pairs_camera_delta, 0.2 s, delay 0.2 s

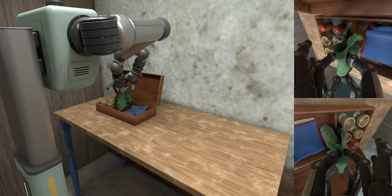R -197 -38 1240, -10 58 81, -79 -54 29, 0, tips 0 -10 146, 23 80 145, 0 7 148, -23 78 145. L -145 -53 1302, -44 77 47, 62 63 -46, 0, tips 0 10 143, 23 -78 145, 0 -8 144, -23 -77 145. Base. Camera 520, -2 -95 -32

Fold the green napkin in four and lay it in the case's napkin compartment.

R: position x=+18 y=+20 z=-10 rotation rx=+0.0 ry=+0.0 rz=+0.0 thumb thumb_x=+0 thumb_y=+13 thumb_z=-6 index index_x=+0 index_y=+0 index_z=+0 middle middle_x=+0 middle_y=-19 middle_z=-9 ring ring_x=+0 ring_y=+1 ring_z=+0 | L: position x=+13 y=+31 z=-2 rotation rx=+0.1 ry=+0.1 rz=+0.0 thumb thumb_x=+0 thumb_y=-16 thumb_z=-8 index index_x=+0 index_y=+0 index_z=+0 middle middle_x=+0 middle_y=+24 middle_z=-13 ring ring_x=+0 ring_y=+0 ring_z=+0 | base forward=+0 left=+0 turn_left=+0.0
